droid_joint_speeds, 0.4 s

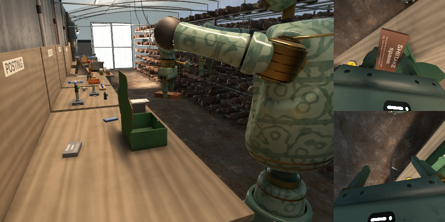R joints 120 58 -101 111 143 -117 91, 438 -285 298, -1 -1 -100, 0 100 -1, 110. L joints 111 10 -106 80 136 -96 101, 507 16 230, 0 0 -100, -8 100 0, 57. Torso joints 332. Base. Camera 40 884 457, 46 -84 -30, -88 -48 0

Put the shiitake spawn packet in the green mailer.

[-0.01, 0.00, 0.00, -0.01, -0.01, 0.00, -0.02, 0.00, -0.01, -0.02, 0.00, -0.03, 0.01, -0.01, -0.01, 0.51, 0.000, 0.011, -0.031, 0.060]
